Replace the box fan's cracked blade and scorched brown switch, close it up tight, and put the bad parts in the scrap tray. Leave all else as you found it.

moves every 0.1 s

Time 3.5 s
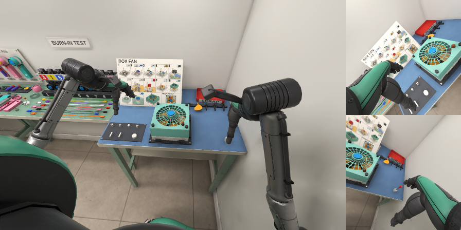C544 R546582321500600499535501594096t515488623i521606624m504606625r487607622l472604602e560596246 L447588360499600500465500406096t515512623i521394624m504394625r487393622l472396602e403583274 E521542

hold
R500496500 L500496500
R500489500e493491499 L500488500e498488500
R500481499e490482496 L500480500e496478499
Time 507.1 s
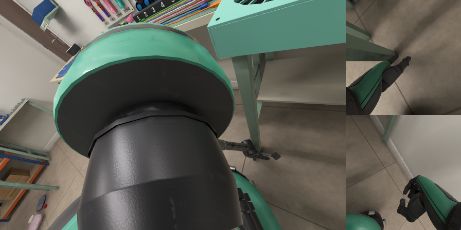C545 R546631189467594493593532484005t518532606i518561608m507544574r490540566l479539560e471587145 L504728304475583451465445424020t569412586i534355595m503399635r477352594l451377583e471598296 E580549

L502502500
L500503500
L500503500
L501502500
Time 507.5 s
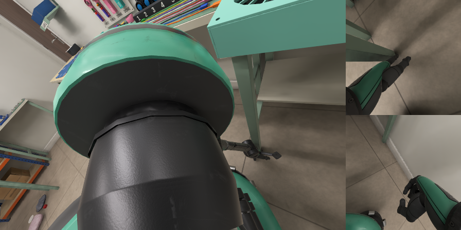C545 R546631189467594493593532484005t518532606i518561608m507544574r490540566l479539560e471587145 L504729304476583450466445424020t569412586i534355595m503399635r477352594l451377583e474598295 E580549

L500501499
L500501500
hold
hold
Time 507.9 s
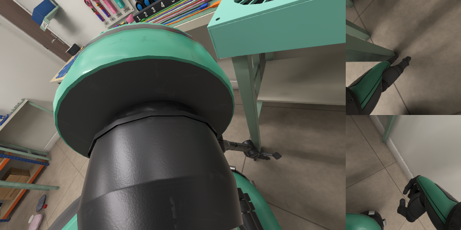C545 R546631189467594493593532484005t518532606i518561608m507544574r490540566l479539560e471587145 L504730304476583450466445424020t569412586i534355595m503399635r477352594l451377583e476598295 E580549

hold
hold
Li498499499r502499499
hold
Li498499499r502499499
Li498499499r502499499
hold
Li498499499r502499499
hold
hold
Li498499499r502499499
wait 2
L500499500
L499498499
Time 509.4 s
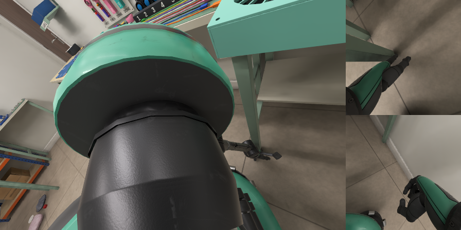C545 R546631189467594493593532484005t518532606i518561608m507544574r490540566l479539560e471587145 L504729303476583450466445424021t569412586i533354593m503399635r478351592l451377583e475598295 E580549

L499497498i498499499
L498497497
L497497496i498499499
L497497494
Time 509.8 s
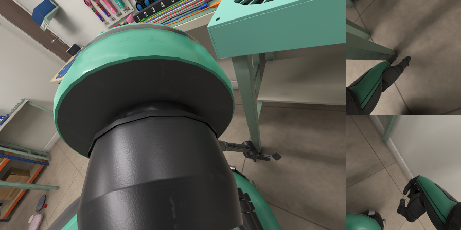C545 R546631189467594493593532484005t518532606i518561608m507544574r490540566l479539560e471587145 L503728302476583450466445424021t569412586i533353592m503399635r478350591l451377583e472598295 E580549

L496498493i498499499
L496498492
L495498492r503500500
L496498493
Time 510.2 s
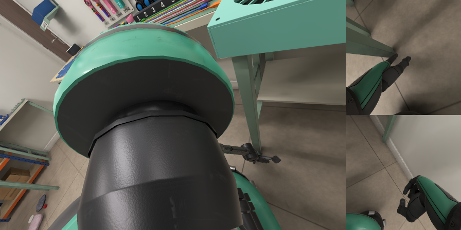C545 R546631189467594493593532484005t518532606i518561608m507544574r490540566l479539560e471587145 L502728299476583450466445424022t569412586i533352591m503399635r478351591l451377583e468598293 E580549

L497499494r503501502
L498500496r503502503
hold
Lr503502503
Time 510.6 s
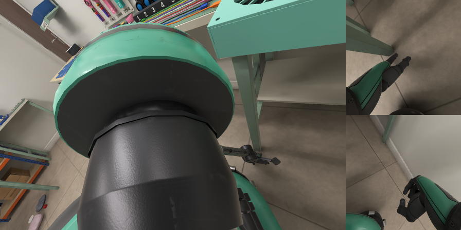C545 R546631189467594493593532484005t518532606i518561608m507544574r490540566l479539560e471587145 L501728297476583450466445424022t569412586i533352591m503399635r478353594l451377583e467598293 E580549

Lr503502503
hold
Lr503500500
hold
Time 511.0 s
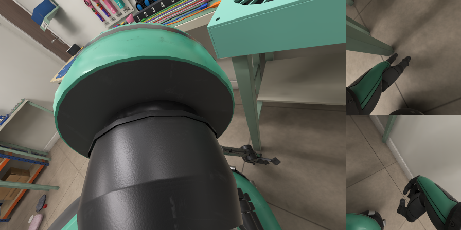C545 R546631189467594493593532484005t518532606i518561608m507544574r490540566l479539560e471587145 L501728297476583450466445424022t569412586i533352591m503399635r479355597l451377583e467598293 E580549

hold
hold
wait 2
Li497500501
hold
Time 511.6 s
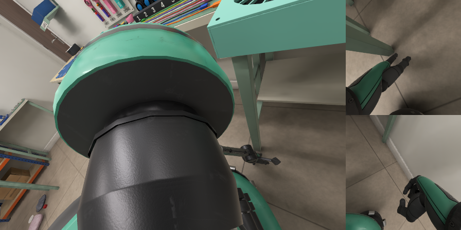C545 R546631189467594493593532484005t518532606i518561608m507544574r490540566l479539560e471587145 L501728297476583450466445424022t569412586i533352591m503399635r479354596l451377583e467598293 E580549

Li497501502
Li497502503r503500500
Lr503500501
Lr503501501
